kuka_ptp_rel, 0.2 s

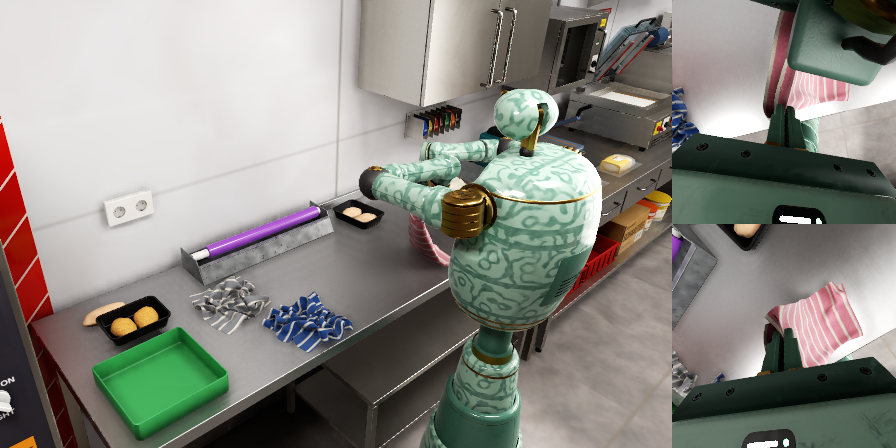R joints 75 32 -80 107 96 -108 -43, 470 -117 232, 31 1 -95, -47 -87 -16, 4. L joints 85 2 -94 104 104 -112 109, 367 -60 232, 29 2 -96, -47 -87 -16, 2. Torso joints 549. Base. Camera -653 1283 1105, 64 -59 -48, -67 -74 3

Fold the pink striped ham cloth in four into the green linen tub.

R: PTP_REL {A1 1.67, A2 1.55, A3 0.37, A4 2.98, A5 -0.12, A6 -0.57, A7 6.24}
R: GRIP(5.5)
L: PTP_REL {A1 2.28, A2 0.65, A3 0.54, A4 1.86, A5 0.69, A6 -1.86, A7 -2.98}
L: GRIP(0.0)
